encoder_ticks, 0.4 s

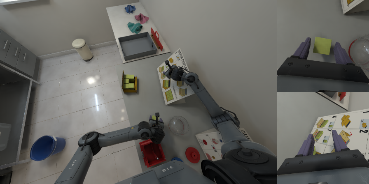R joints 13 41 -12 101 -35 -58 -151, 602 -393 980, 68 -18 -71, 31 -81 50, 53. L joints 36 3 -94 102 -34 -80 -79, 267 -172 878, 46 -29 -84, -54 -84 0, 68. Torso joints 667. Base. Camera 216 -18 1617, 38 -12 -92, -30 -95 0
2193,2518,1912,3196,1644,1388,329,53,2458,2082,981,3207,1659,1139,1151,68,667,0,0,2048

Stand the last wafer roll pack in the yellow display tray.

2193,2518,1913,3196,1644,1388,329,53,2467,2080,973,3200,1657,1151,1163,38,667,0,0,2048
